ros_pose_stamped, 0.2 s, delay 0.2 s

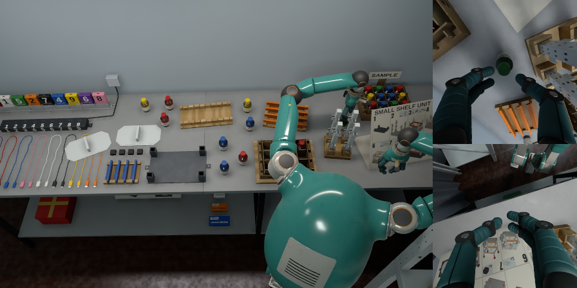R 343 -142 153, -1 -1 -100, -27 96 -1, 8, tips 0 -13 145, 12 11 146, -12 12 146. L 587 115 117, 0 1 -100, -100 7 0, 36, tips 0 27 146, 12 -26 147, -12 -26 147. Base. Camera -681 7 1551, 47 33 -82, 51 -86 -5
right_pose: {position: {x: 0.3435, y: -0.1424, z: 0.1530}, orientation: {x: 0.136, y: -0.991, z: 0.004, w: 0.004}}
right_gripper: {position: 0.0078}
right_thumb: {thumb_x: 0.0000, thumb_y: -0.0130, thumb_z: 0.1452}
right_index: {index_x: 0.0115, index_y: 0.0115, index_z: 0.1460}
right_middle: {middle_x: -0.0115, middle_y: 0.0124, middle_z: 0.1465}
left_pose: {position: {x: 0.5871, y: 0.1153, z: 0.1172}, orientation: {x: -0.684, y: 0.730, z: 0.005, w: 0.005}}
left_gripper: {position: 0.0359}
left_thumb: {thumb_x: 0.0000, thumb_y: 0.0272, thumb_z: 0.1458}
left_index: {index_x: 0.0115, index_y: -0.0256, index_z: 0.1466}
left_middle: {middle_x: -0.0115, middle_y: -0.0260, middle_z: 0.1468}
base: {forward: 0.0000, left: 0.0000, turn_left: 0.000}

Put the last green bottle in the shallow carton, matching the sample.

right_thumb: {thumb_x: 0.0000, thumb_y: -0.0122, thumb_z: 0.1452}
right_index: {index_x: 0.0115, index_y: 0.0108, index_z: 0.1459}
right_middle: {middle_x: -0.0115, middle_y: 0.0116, middle_z: 0.1464}
left_pose: {position: {x: 0.5880, y: 0.1138, z: 0.0899}, orientation: {x: -0.683, y: 0.730, z: 0.005, w: 0.005}}
left_thumb: {thumb_x: 0.0000, thumb_y: 0.0273, thumb_z: 0.1458}
left_index: {index_x: 0.0115, index_y: -0.0262, index_z: 0.1465}
left_middle: {middle_x: -0.0115, middle_y: -0.0262, middle_z: 0.1468}
base: {forward: -0.0001, left: 0.0001, turn_left: 0.000}
